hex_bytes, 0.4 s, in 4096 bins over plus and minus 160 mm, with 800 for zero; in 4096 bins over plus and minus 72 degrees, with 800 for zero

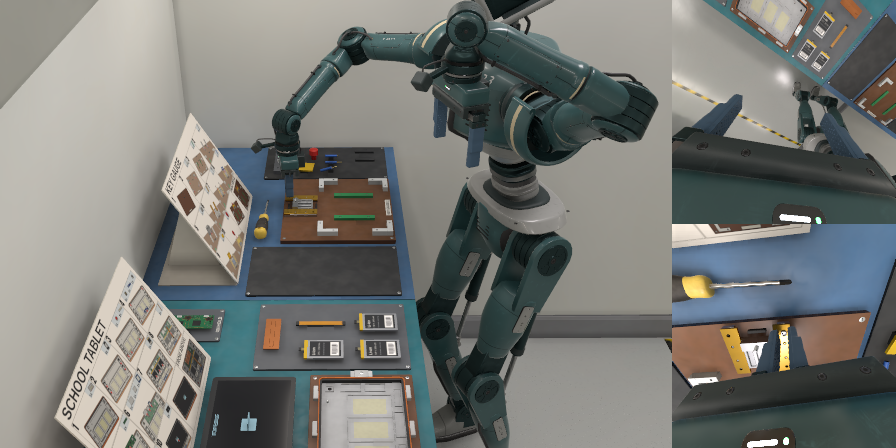R -134 1070 1885, 0 100 0, -15 0 99, 12. L 202 588 1192, 0 100 0, -34 0 94, 110. Base. Camera 1109, 0 53 85, 100 0 0

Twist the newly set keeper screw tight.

8027F87FC8048022C8E37800800800800800800000800800800
